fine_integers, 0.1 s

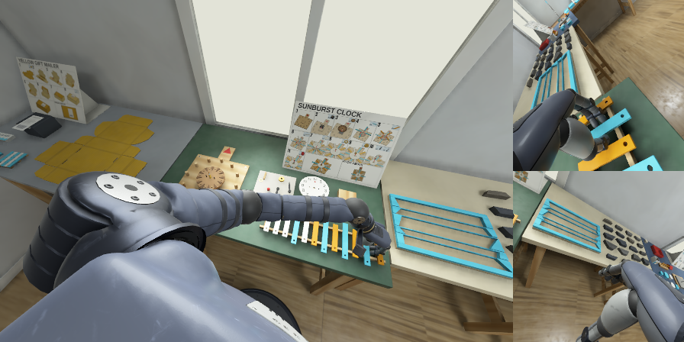R 351 -481 242, 0 0 -100, 100 0 0, 96, tips 15 -12 123, 21 106 124, 4 106 125, -13 107 122, -28 104 102. L 505 -123 23, 2 -5 -100, -38 92 -5, 19, tips 15 -30 124, 24 -64 125, 6 -64 125, -10 -40 66, -22 -39 60. Base. Head 39 52. Camera 109 47 705, 48 39 -78, 63 -78 0
35113,-48121,24165,-22205,-22221,-15,9600,1500,-1211,12304,2111,10572,12421,396,10638,12530,-1254,10677,12160,-2816,10442,10219,50523,-12254,2316,-6043,30713,-783,1946,1481,-2956,12407,2357,-6413,12549,619,-6391,12508,-1013,-4006,6611,-2166,-3898,5967,0,0,0,6823,8994

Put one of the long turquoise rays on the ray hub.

35118,-48108,24168,-22207,-22222,-11,9600,1492,-1200,12307,2112,10562,12425,393,10631,12533,-1256,10666,12164,-2816,10434,10224,50517,-12236,2291,-6046,30708,-785,1818,1488,-3153,12406,2355,-6160,12550,618,-6147,12512,-1020,-4016,6672,-2141,-3897,5977,0,2,6,6823,8994
